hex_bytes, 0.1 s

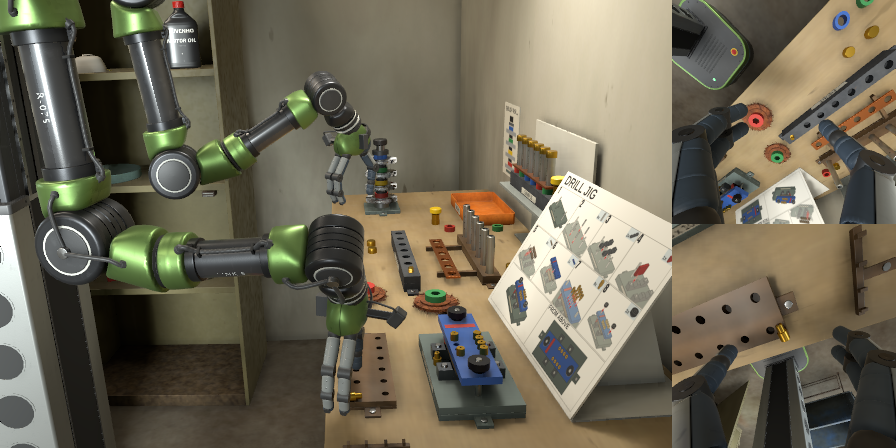R -4 484 810, -5 100 -1, -26 -2 -97, 105, tips 0 -62 146, 12 61 147, -12 61 147. L 27 330 1336, 0 100 0, 75 0 66, 78, tips 0 48 146, 12 -47 147, -12 -47 147. Base. Camera 531, -1 29 96, 100 4 0

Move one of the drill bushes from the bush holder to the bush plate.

84D7EF7B97807F66F052E80082680A8007D480A8007E2809800800800800800800601800800800800800800800800800800800800
